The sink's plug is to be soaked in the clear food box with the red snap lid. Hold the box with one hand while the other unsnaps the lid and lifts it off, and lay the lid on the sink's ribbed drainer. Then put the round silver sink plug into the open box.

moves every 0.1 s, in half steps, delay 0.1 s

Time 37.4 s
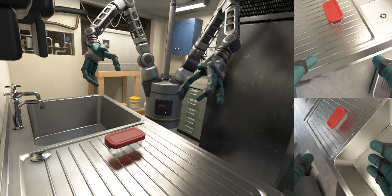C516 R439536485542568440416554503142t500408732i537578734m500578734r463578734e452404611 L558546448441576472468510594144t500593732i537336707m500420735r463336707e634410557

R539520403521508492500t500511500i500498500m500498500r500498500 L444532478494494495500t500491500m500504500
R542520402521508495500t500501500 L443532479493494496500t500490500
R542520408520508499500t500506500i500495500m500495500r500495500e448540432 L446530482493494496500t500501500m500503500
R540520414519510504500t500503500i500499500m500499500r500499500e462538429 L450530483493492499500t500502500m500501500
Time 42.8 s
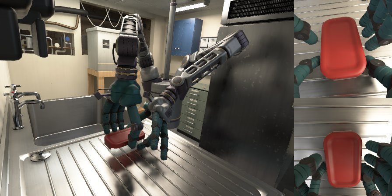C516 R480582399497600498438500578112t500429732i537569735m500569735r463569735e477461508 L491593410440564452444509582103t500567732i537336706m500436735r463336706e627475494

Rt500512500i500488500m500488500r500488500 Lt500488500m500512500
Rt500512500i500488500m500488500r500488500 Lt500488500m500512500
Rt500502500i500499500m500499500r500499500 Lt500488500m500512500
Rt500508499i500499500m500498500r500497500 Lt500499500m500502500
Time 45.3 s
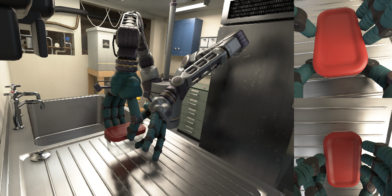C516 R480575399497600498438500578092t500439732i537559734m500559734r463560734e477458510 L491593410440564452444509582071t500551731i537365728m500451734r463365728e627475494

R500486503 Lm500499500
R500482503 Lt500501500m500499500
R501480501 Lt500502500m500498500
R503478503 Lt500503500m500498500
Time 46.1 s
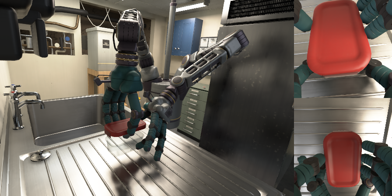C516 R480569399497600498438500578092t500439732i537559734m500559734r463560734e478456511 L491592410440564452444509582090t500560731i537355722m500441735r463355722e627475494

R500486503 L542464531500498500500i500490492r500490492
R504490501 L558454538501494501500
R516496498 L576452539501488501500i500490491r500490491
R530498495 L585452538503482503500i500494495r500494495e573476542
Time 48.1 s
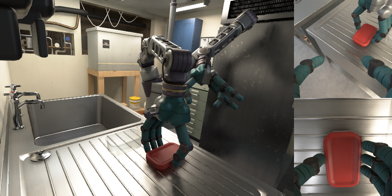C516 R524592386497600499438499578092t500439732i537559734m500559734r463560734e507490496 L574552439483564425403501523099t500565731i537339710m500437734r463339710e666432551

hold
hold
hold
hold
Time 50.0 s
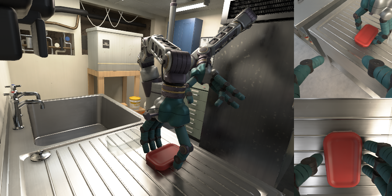C516 R524593386497600498438500578108t500431732i537567734m500567735r463568735e506489497 L574552439484564425402502522099t500565731i537339710m500437734r463339710e666431552

R499496504t500499500
hold
R499494504
R499484504
R499470504
R499450504
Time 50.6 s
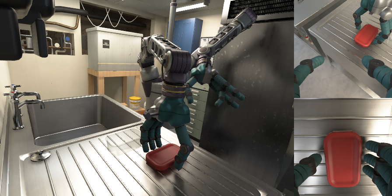C516 R524592386497600498438500578111t500429732i537568734m500568735r463568734e507488497 L574552439484564425402502522099t500565731i537339710m500437734r463339710e666431552

R497438506
R496428504
R496430504
R497444506
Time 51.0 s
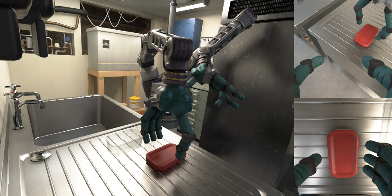C516 R524580385497600497438500578111t500429732i537568734m500568735r463568734e507484498 L574552439484564425402502522099t500565731i537339710m500437734r463339710e666431552

R499462507
R499480507
hold
hold
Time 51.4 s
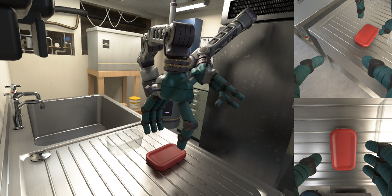C516 R524571385497600498438500578111t500429732i537568734m500568735r463568734e508483498 L574552439484564425402502522099t500565731i537339710m500437734r463339710e666431552

hold
hold
hold
R496496507
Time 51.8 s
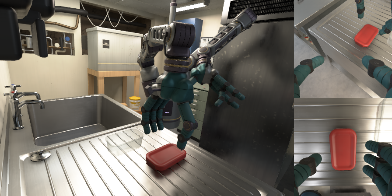C516 R524571386497600498438500578111t500429732i537568734m500568735r463568734e508483498 L574552439484564425402502522099t500565731i537339710m500437734r463339710e666431552

R495496509
hold
hold
hold
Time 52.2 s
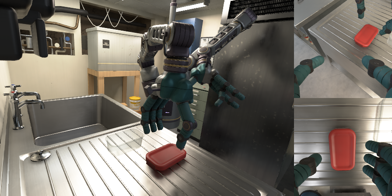C516 R523571386497600498438500578111t500429732i537568734m500568735r463568734e507482498 L574552439484564425402502522099t500565731i537339710m500437734r463339710e666431552

Rt500499500i500502501m500502500r500502500
Rt500490503i500515501m500510502r500515501
Rt500472504i500551497m500526503r500551497
Rt500461502i500577482m500537501r500569488
Rt500467499i500566478m500535498r500571475
Ri500541478m500523497r500539481
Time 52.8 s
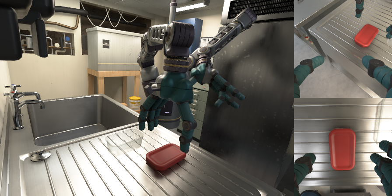C516 R523571386497600498438499578162t500404736i537619732m500594738r463616733e507482498 L574552439484564425402502522099t500565731i537339710m500437734r463339710e666431552

Rt500489497i500520485r500520486
Rt500492498i500511491r500511491
Rt500494498
R495498506t500505499m500496500
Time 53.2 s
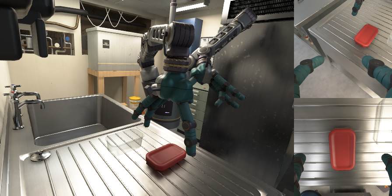C516 R523571386497600498438499578202t500383733i537662708m500617735r463660710e508482498 L574552439484564425402502522099t500565731i537339710m500437734r463339710e666431552

R483498506497498500500t500512500m500491500
R465496505496496502500t500511500m500489500
R444494507494496503500t500509499m500489499e459472505
R427496508494494503500t500507499m500490499
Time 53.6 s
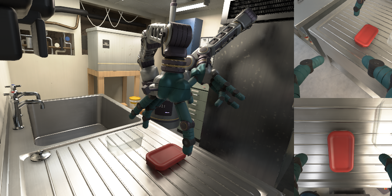C516 R520572386496600497436500577188t500392733i537664706m500607735r463664707e505478500 L574552439484564425402502522099t500565731i537339710m500437734r463339710e666431552

R413498508494492503500t500506499m500489499
R405496507493492504500t500506500m500488500
R401496506493494507500t500507500m500487500
R403494507493494507500t500508500m500487500
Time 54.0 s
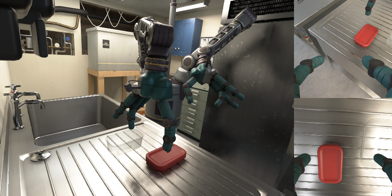C516 R503572386493599492432501573165t500399732i537664706m500593734r463664707e493468503 L574552439484564425402502522099t500565731i537339710m500437734r463339710e665431552

R403496507495492506500t500508500m500487500
R400496507493492504500t500508500m500487501
R398498506492492506500t500508500m500487501
R401496506493492507500t500509500m500488500
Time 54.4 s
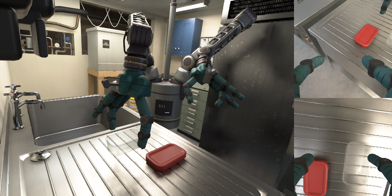C516 R482572386490599487428502569140t500408732i537664706m500577734r463664707e483461508 L574552439484564425403501522099t500565731i537339710m500437734r463339710e666431552

R403496507493494507500t500510500m500489500e454496511
R403496507493494507500t500510500m500488500e449496513
R403500507493494507500t500511500m500488500
R401500506492492506500t500511500m500488500
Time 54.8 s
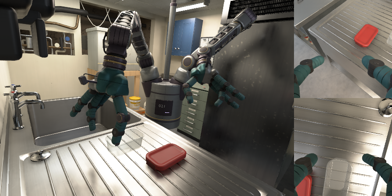C516 R460572387486597481423502564115t500419732i537664706m500562735r463664707e472457512 L574552439484564425403501522099t500565731i537339710m500437734r463339710e666431552

R403502507493492504500t500510500m500488500 L500498503
R401502506492492506500t500510500m500488500
R403508507493494507500t500511500m500487500
R404512509493494507500t500511500m500487500
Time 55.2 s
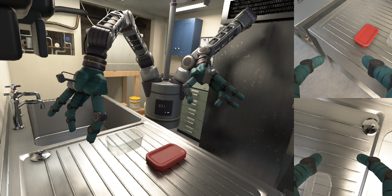C516 R439573387483595474419502559088t500431732i537664706m500547735r463664707e462455516 L574552439484564425402502522099t500565731i537339710m500437734r463339710e666431552

R404512506492492506500t500512500m500487500
R407512506492492506500t500512500m500487500
R417510507492494506500t500512500m500489500e459520508
R432508505493496504500t500513500m500494500e466520507
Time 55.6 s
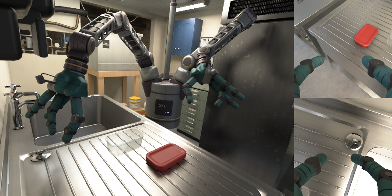C516 R419577387481593469416501554059t500444732i537664706m500531735r463664707e453457518 L574552439484564425403502522099t500565731i537339710m500437734r463339710e666431552

R452504504494498503500t500513500m500496500e476518502
R470500502496498504500t500513500e487512499
R487498502t500513500
R499496501t500513500
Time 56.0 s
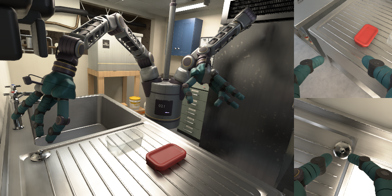C516 R407579387480592465414500551037t500459732i537664706m500524735r463664707e447460520 L574552439484564425402502522099t500565731i537339710m500437734r463339710e666431552

Rt500502499m500498499
Rt500505498i500495504m500491497r500497503
Rt500504500i500499500m500500499r500499500
Rt500504499i500499500m500497499r500499500
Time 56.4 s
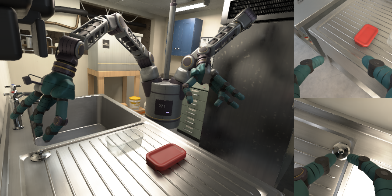C516 R406579387479591465414500551025t500468732i537663707m500521734r463664707e447459520 L574552439484564425402502522099t500565731i537339710m500437734r463339710e666431552

Rt500508498i500494505m500492497r500496503
R507496498t500511496i500492507m500485494r500490508
Rt500508498i500490508m500490496r500490508
Rt500497502i500507494m500512504r500506495
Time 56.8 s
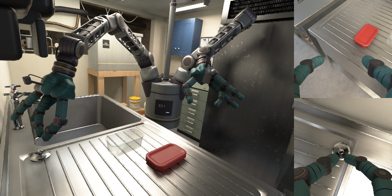C516 R407579387479591465414500551008t500476730i537657712m500512730r463658711e447459520 L574552439484564425402502522099t500565731i537339710m500437734r463339710e666431552

hold
hold
hold
hold
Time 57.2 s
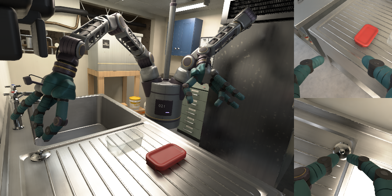C516 R407579387479591465414500551020t500474731i537663707m500523734r463663707e447459520 L574552439484564425402502522099t500565731i537339710m500437734r463339710e666431552

hold
hold
hold
R497496503
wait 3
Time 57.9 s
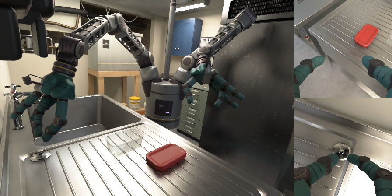C516 R407579387479591465414500551022t500474731i537664707m500524734r463664707e447460520 L574552439484564425402502522099t500565731i537339710m500437734r463339710e666431552

R498506496
R497520489
R497540483
R497550483
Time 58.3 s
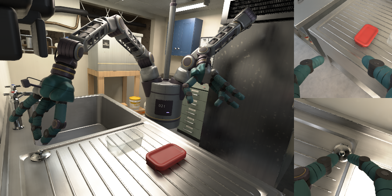C516 R406582385479592465414500551022t500474731i537664706m500524734r463664707e447462518 L574552439484564425402502522099t500565731i537339710m500437734r463339710e666431552

R498542490497502500500
R499528499
R500518503
R500516503
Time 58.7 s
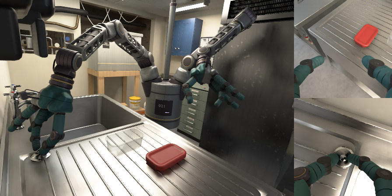C516 R406591382479591465415500552022t500474731i537664706m500524734r463664707e447470515 L574552439484564425402502522099t500565731i537339710m500437734r463339710e666431552

R500510503
hold
Rt500499501
R500500503
Rt500501501m500498500
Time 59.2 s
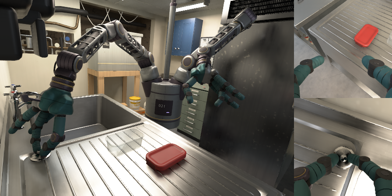C516 R406593382479591464414501552021t500474731i537664706m500524734r463664707e447470515 L574552439484564425402502522099t500565731i537339710m500437734r463339710e666431552

R500496503t500504500m500495500
R500494503
R500494503t500502499i500499501m500496498r500499501
Rt500505498i500494505m500490496r500492507
Rt500507497i500490508m500488495r500490508
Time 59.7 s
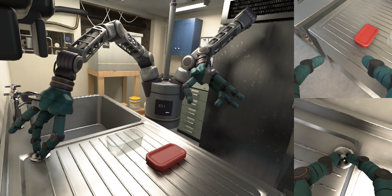C516 R406592383479591465414501552017t500476732i537663707m500521734r463663707e447470515 L574552439484564425402502522099t500565731i537339710m500437734r463339710e666431552

Rt500504499i500490508m500495498r500490508
Rt500505498i500490508m500494498r500490508
Ri500490507r500490507
Ri500489507r500489507
